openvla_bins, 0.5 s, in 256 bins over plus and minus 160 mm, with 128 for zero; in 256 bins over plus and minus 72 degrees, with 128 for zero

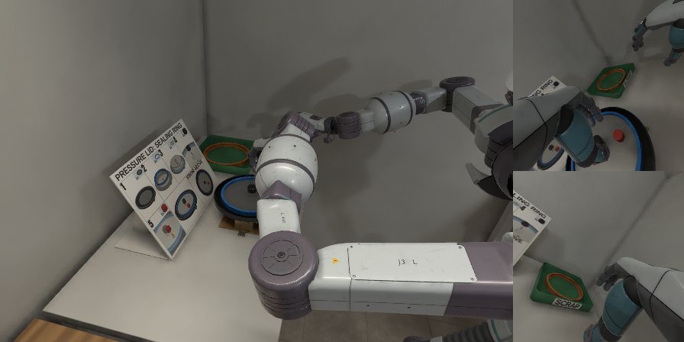R 146 -137 1322, -44 49 75, -61 -78 14, 90, tips 21 3 153, 34 113 154, 9 113 154. L 28 4 1092, -10 82 57, 62 50 -61, 50, tips 21 -22 153, 34 -92 155, 9 -92 154. Camera 730, 5 -85 -52

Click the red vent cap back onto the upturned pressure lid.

128 128 128 128 128 128 193 128 128 128 128 128 128 128 128 128 99 168 53 138 111 133 108 128 127 128 128 128 128 128 128 128
